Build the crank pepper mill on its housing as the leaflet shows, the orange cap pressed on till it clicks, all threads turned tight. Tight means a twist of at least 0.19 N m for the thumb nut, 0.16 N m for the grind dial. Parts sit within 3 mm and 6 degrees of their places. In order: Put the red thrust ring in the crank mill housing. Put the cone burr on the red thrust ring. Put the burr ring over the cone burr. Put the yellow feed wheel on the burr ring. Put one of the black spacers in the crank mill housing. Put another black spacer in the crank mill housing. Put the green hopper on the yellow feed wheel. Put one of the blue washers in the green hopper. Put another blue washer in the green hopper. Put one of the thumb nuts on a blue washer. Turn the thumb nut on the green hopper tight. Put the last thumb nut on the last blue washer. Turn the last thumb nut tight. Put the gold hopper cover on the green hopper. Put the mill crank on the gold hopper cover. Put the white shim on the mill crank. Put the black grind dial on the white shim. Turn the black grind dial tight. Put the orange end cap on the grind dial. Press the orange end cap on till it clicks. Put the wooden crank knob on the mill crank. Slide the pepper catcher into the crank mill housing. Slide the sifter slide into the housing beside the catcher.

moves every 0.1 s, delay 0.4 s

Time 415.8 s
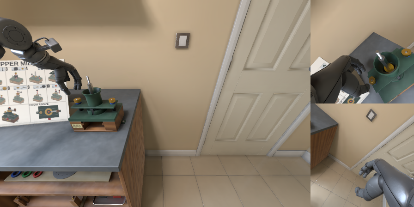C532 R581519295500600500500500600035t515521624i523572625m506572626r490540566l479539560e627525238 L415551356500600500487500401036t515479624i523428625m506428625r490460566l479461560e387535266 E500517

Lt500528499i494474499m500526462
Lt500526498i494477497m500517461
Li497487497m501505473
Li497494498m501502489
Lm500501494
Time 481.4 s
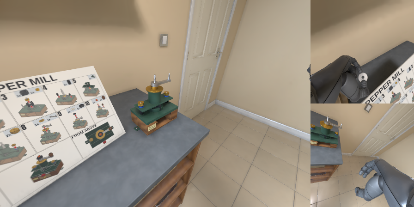C531 R581519296500600500500500600035t515521624i523572625m506572626r490540566l479539560e627526239 L392519319528594518555500416012t518473607i518436608m506456568r490458560l479460554e373534243 E500517

L554507520500502500500
L554508520501502500500
L554508520501502500500
L554508520500502500500e527491523
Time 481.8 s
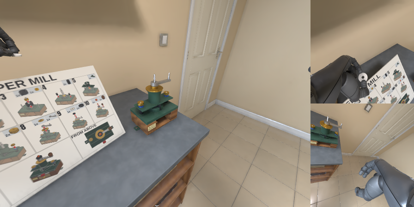C531 R581519295500600500500500600035t515521624i523572625m506572626r490540566l479539560e627526239 L413516328529594518552500415012t518473607i518436608m506456568r490458560l479460554e381526252 E500517

L554508520500502500500e530490523
L554508520500502499500e533491524
L553508520501502499500e535494525
L553509521501502500500e538493523
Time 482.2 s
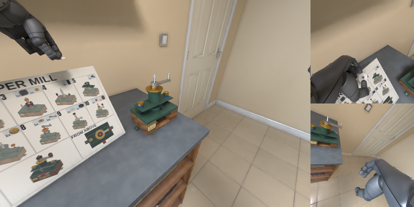C531 R581519295500600500500500600035t515521624i523572625m506572626r490540566l479539560e627526239 L435519336529594517550500413012t518473607i518436608m506456568r490458560l479460554e390523262 E500517

L554508521501502500500
L554508520500502500500
L553508520500502499500
L553508520501502500500
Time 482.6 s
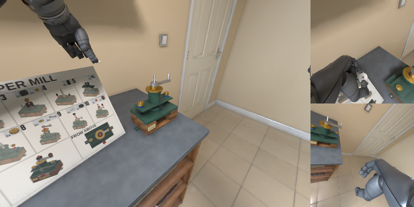C531 R581519295500600500500500600035t515521624i523572625m506572626r490540566l479539560e627526239 L456523344530594516548500412012t518473607i518436608m506456568r490458560l479460554e402520271 E500517

L551508520501502500500
L551508519501502500500e551501511
L539511515e539502507
L525514509501501499500
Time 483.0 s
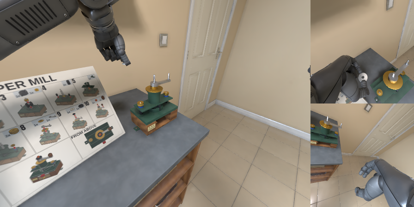C531 R581520295500600500500500600035t515521624i523572625m506572626r490540566l479539560e626526239 L480527354531594515545499411012t518473607i518436608m506456568r490458560l479460554e424518281 E500517

L509512504t500498498
L501506500
L499500499500500500500
Lr500500501l500500501
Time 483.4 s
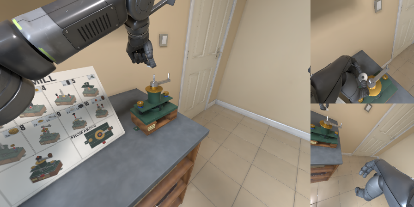C531 R581520295500600500500500600035t515521624i523572625m506572626r490540566l479539560e626526238 L499532361530594514543500410012t518473607i518436608m506456568r490458560l479460554e439519285 E500517

hold
L498498498501500499500
L497496498502500497500
L496494498504500495500
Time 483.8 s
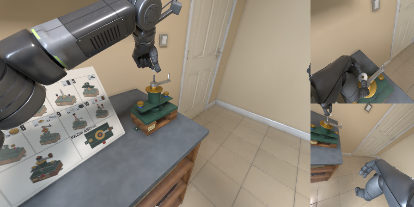C531 R581520295500600500500500600035t515521624i523572625m506572626r490540566l479539560e626526239 L500534362531594515542500409012t518472607i518436608m506456568r490458560l479460554e440520285 E500517

L497493497505500494500
L496494496506500493500
L498501497504500495500
L498507498502500497500
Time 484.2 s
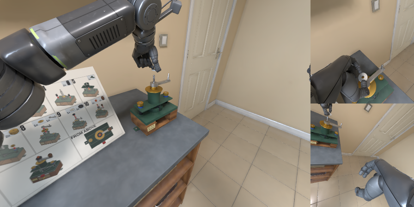C531 R581520295500600500500500600035t515521624i523572625m506572626r490540566l479539560e626526239 L500534362532593515542500409012t518472607i518436608m506456568r490458561l478460555e438520285 E500517

L499507499
hold
hold
hold
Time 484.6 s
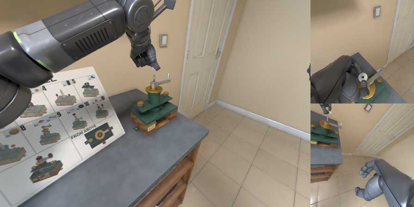C531 R581520295500600500500500600035t515521624i523572625m506572626r490540566l479539560e626526239 L500533362540589522543503410012t518472607i518436608m506456568r490458561l478460555e432522285 E500517

hold
hold
L497499498
hold
L497499498
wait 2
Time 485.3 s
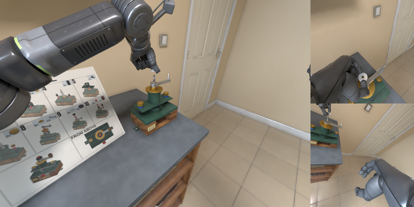C531 R581520295500600500500500600035t515521624i523572625m506572626r490540566l479539560e626526239 L500534362540589522543503410012t518472607i518436608m506456568r490458561l478460555e431523285 E500517

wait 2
L499502499501500499500
L499504499
L499505500
L499504500501500500500
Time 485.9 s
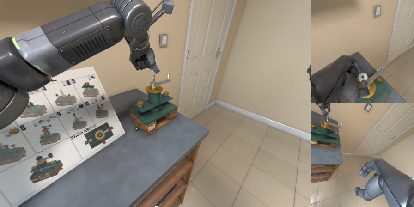C531 R581520295500600500500500600035t515521624i523572625m506572626r490540566l479539560e626526239 L499534361540589522543503410012t518472607i518436608m506456568r490458561l478460555e430523285 E500517

L500505499502500500500
L500505498
L499503499
L498503499
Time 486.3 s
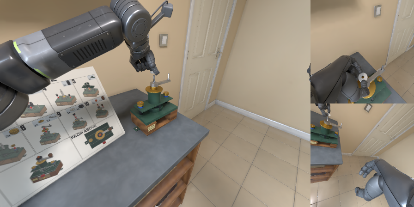C531 R581520295500600500500500600035t515521624i523572625m506572626r490540566l479539560e626526239 L499536362541588523543503410012t518472607i518436608m506456568r490458561l478460555e429524286 E500517

L498503499
L499504499
L499504499
L499504499
